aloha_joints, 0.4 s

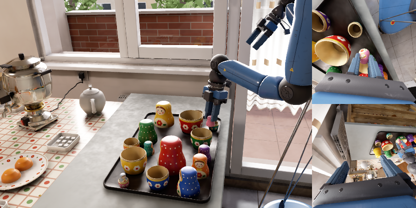R joints 23 -9 141 35 -109 -44, 408 -224 330, 47 39 -79, -64 77 0, 94. L joints -16 -5 103 -10 -98 88, 405 160 108, 5 16 -99, -96 30 0, 26. Torso joints 791. Base. Camera -122 1113 676, 59 -69 -42, -77 -63 -5
[-0.285, -0.084, 1.797, -0.173, -1.705, 1.532, 0.28, 0.404, -0.151, 2.457, 0.615, -1.899, -0.773, 1.00, 0.791, 0.000, 0.000, 0.000]

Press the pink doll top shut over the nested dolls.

[-0.047, -0.079, 1.953, -0.163, -1.803, 1.126, 0.01, 0.404, -0.151, 2.457, 0.615, -1.900, -0.773, 1.00, 0.791, 0.000, 0.000, 0.000]
